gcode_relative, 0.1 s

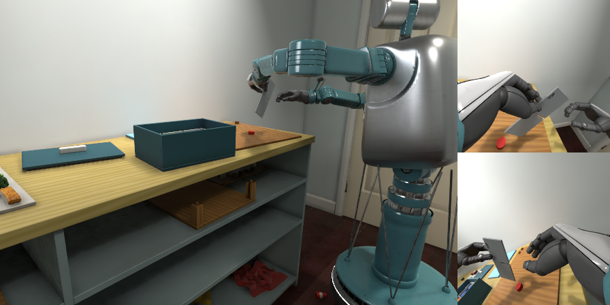R 526 185 953, -8 98 -18, 100 9 1, 16, tips 15 31 124, 24 62 125, 6 63 125. L 512 313 1000, 23 -81 -53, -96 -26 -2, 0, tips 15 -42 123, 24 -54 125, 6 -54 125. Base. Camera -435 1174 1068, 78 -56 -27, -58 -81 2

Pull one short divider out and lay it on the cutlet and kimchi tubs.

T1 G91 G1 X-0.8 Y12.6 Z-2.9
T2 G91 G1 X1.4 Y-3.8 Z0.5 A-0.2 B-0.6 C-0.4 S0.0
